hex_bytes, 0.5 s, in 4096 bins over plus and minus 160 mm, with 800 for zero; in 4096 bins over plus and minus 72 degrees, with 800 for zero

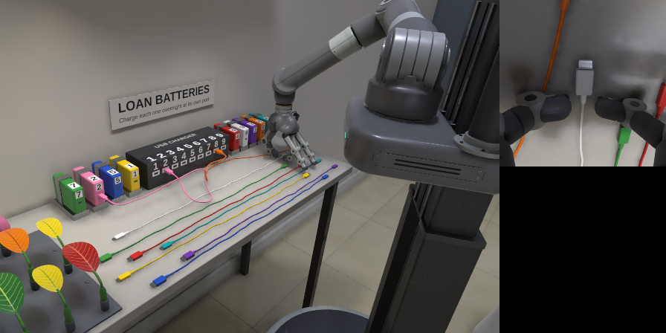R 160 604 1266, 5 100 -5, 76 -7 -65, 22, tips 0 -23 157, 30 125 157, 0 22 160, -30 125 157. Base. Camera 608, 4 46 89, 100 -8 0

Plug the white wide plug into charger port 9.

800800800800800800F258008547FC8008008008007947FF800800800800800800
